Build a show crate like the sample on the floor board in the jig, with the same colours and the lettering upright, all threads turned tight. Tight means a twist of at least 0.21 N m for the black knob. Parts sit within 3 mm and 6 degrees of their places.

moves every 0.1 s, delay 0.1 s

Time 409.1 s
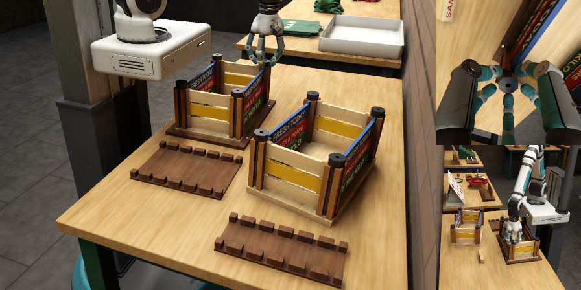C531 R541598553500600499413500549038t500473646i526492646m516522646r484522646l474492647e481459523

R499499499500449500500t500504500i496501500m498496500r502497500l504501500
R499499499500451500500t500504500i496501500m498496500r502497500l505501500
R499499499500468500500t500504500i496501500m498496500r502497500l505501500
Rt500504500i496501500m497496500r502497500l505502500
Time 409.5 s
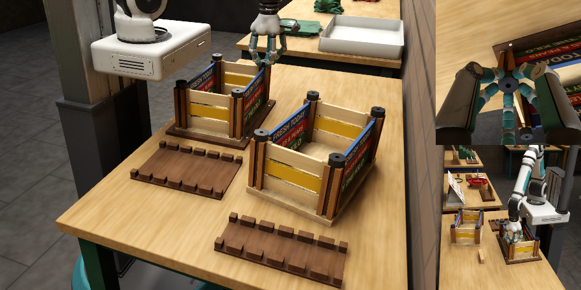C531 R541598553500600499400500494031t500477646i522493647m514519647r486519646l478492647e481459523

Rt500499500i495501500m499500500r503497500l500501500
R499499500500500500500i500499500r503496500
R499500500500502500500t500505498i493502497m495494497r504495497l508503496
R499500499500520500500t500515493i481506489m488483489r511485490l521507489
R499499499500541500500t500522488i471510480m482475481r517477481l530511480
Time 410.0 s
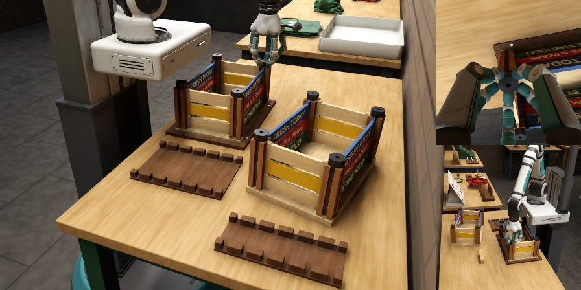C531 R541598553500600499400500498028t500478646i521493647m513518647r488517647l479493647e481459523

R499499499500551500500t500523487i469510478m480474478r517475479l532511478
R499499499500553499500t500522487l531511478
R499498499500553499500i470509479
R499498499500553500500
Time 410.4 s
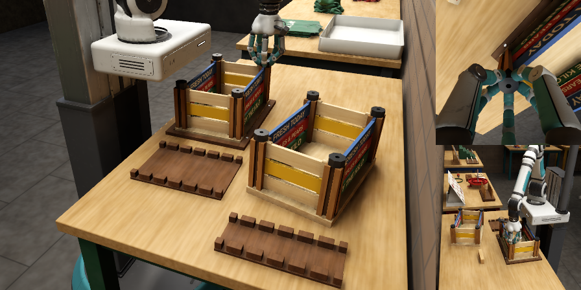C531 R541598553500600499433501574025t500480646i519494646m513517646r489517646l481493646e481459523

R499498499500553500500
R499498500500553499500
R499498500500553499500
R499498500500553499500
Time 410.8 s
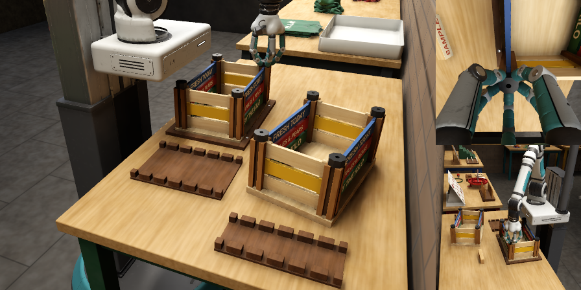C531 R541598553500600499497501600025t500480646i519494646m513517646r489517646l481493646e481459523

R499498500500553499500
R499498499501553499500m479476479l530512478
R499498499501554500500
R499498500500554500500
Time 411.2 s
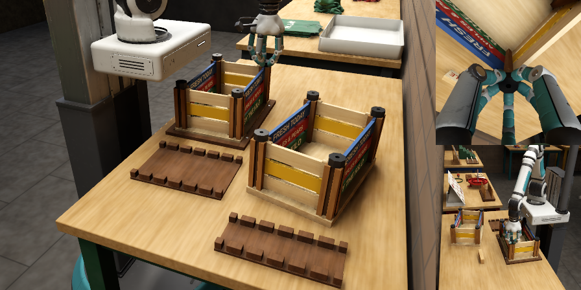C531 R541599553500600499570500572025t500480646i519494646m513517646r489517646l481493646e481459523

R499498500500553499500
R499498500500553499500
R499498499500553499500
R499498499500553500500
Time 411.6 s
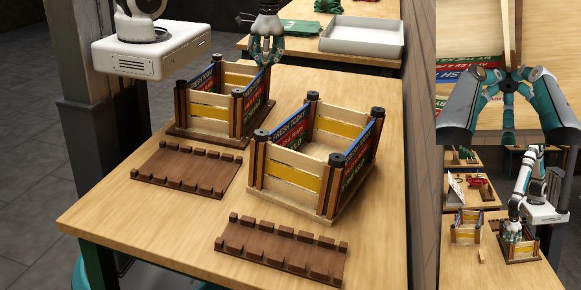C531 R541599553500600499600500499025t500480646i519494646m513517646r489517646l481493646e481459523

R499498499501553500500
R499498499500553499500
R499498499500553499500m478476478l530512478
R499498500500553499500
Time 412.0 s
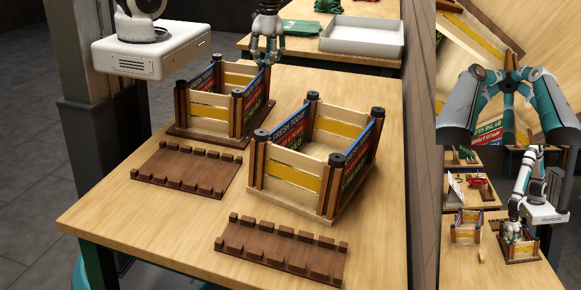C531 R541599553500600499569499428025t500480646i519494646m513517646r489517646l481494646e481459523

R500498500500553500500
R500498499500551500500i471511479m476477478r514474480l530509479
R500498499500534499500i472513479m474478478r511472480l530506479
R499497499500514499500i475517480m473480478r509470480l533500479
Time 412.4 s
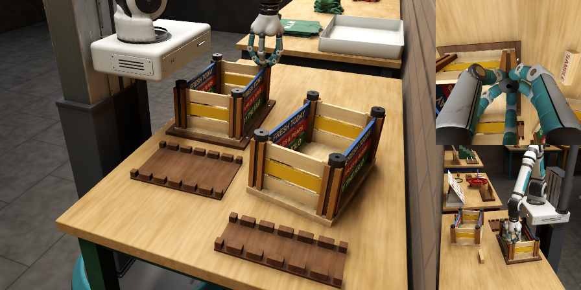C531 R541599553500600499499499400025t500481645i515488645m516513646r495520645l479501646e481459523

R499497499500503500500i477520481m472482478r507469480l534496479
Ri478521481m471483478r506468480l534494478
Ri479522481r505467480l535493478
Ri479523481m470484479l535492478
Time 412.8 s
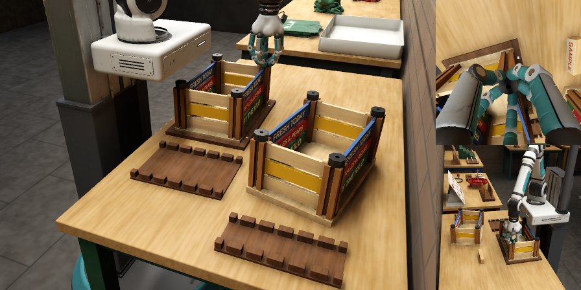C531 R541599553500600499497499400025t500481645i515489645m516513645r495520645l479500646e481459523

Rt501521487i479524481r504466479l535491478
Rt501521487i480525481m469484479r503466480l535490478
R498495499
Rt501521487i480526481m469484478r502466480l536489477
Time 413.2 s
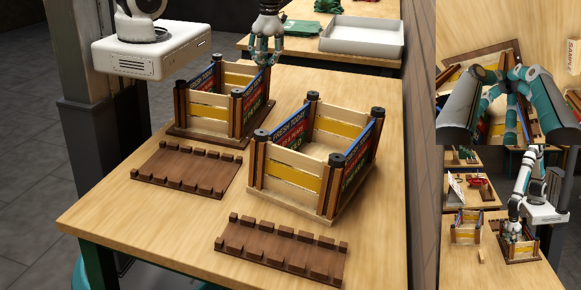C531 R541599553500600499498499400024t500480646i516489645m514514646r493520645l479499646e481459523

Rt501521487i481527481m471484479
R499497500
Ri481527481r503466480l536496477
Rm476481480r504466479
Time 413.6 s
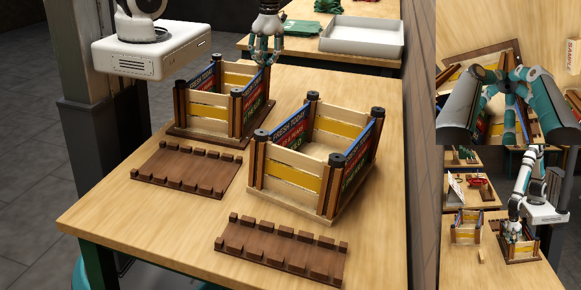C531 R541598553500600499498499400024t500480646i517492645m509517645r490519646l479493647e481459523

Rt500512493i486512490m488488490r506480489l522500488
Rt500501499i498499499m500498499r501498499l502501499
Rt500499500i500498500m501500500r501501500l500501500
Ri500499500m501501500r500501500
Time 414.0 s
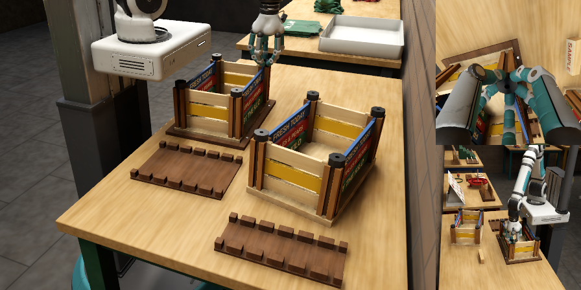C531 R541598554500600499497499400027t500478646i518492646m510518646r490520646l477493647e481459523

Rt500500499i500500499l500500499
Ri500500499m500501499r499500499l500499499
Rt500497499i503499499m502503499r497503499l497498499
Rt500492500i510498500m507507500r493506500l492497499
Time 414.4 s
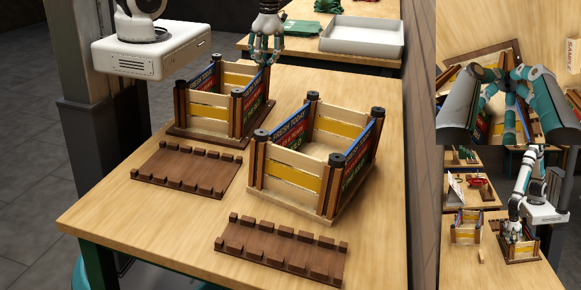C531 R541598554500600499496499400030t500477646i519491646m510519646r489521646l477492647e481459523

Rt500490500i511498500m507506501r493505500l493498499
R499499499t500494501i508499501r495503501l496499500
Rt500499501
Rt500501501i501501501
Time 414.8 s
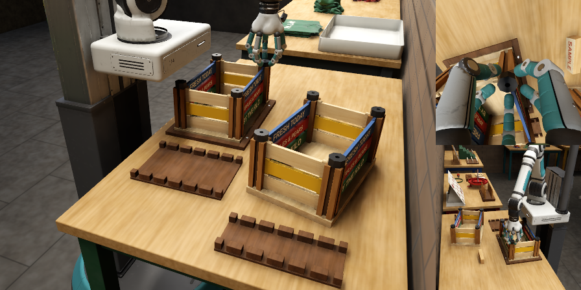C531 R541598553500600499496499400046t500468646i529490646m517525646r482526646l470490646e481458523

Rr500499500
Rr500499500
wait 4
R499501499
hold
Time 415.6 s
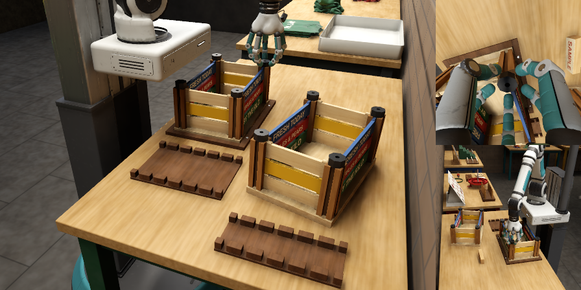C531 R541598553500600499496499400045t500469647i530491647m517525646r482525647l471490646e481459523

hold
hold
R499492500
R499484500t500498500i501499500m502501500r499501500l498500500
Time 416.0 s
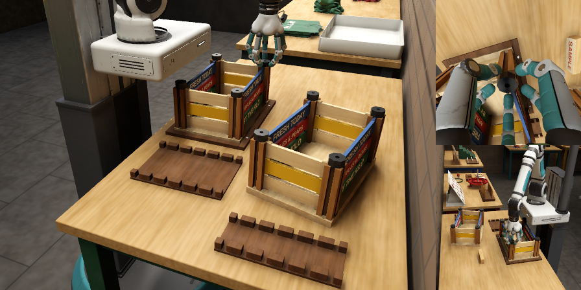C531 R541597553500600499496499400045t500469647i530491647m517525646r482525647l471490646e480458523

R499475499t500495500i505498500m504504500r497504500l495499500
R498469498t500492500i508497500m506507500r495507500l492498500
R495464497t500490500i510497500m507509500r493509500l490497500
R490461495t500489500i511497500m507509500r493510500l489496500
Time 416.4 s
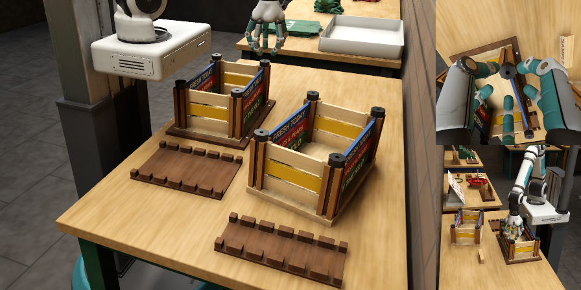C531 R539582553500600499496499400064t500460647i538488647m523532646r477532647l463488646e471455518

R486462493t500488500i511496500m507510500r492510500l488496500
R484466492t500488500i512496500m507510500r493510500l488496500
R487475493t500488500i512496500m507510500r493510500l488496500
R491484495t500489500i512496500m507510500r493510500l488496500
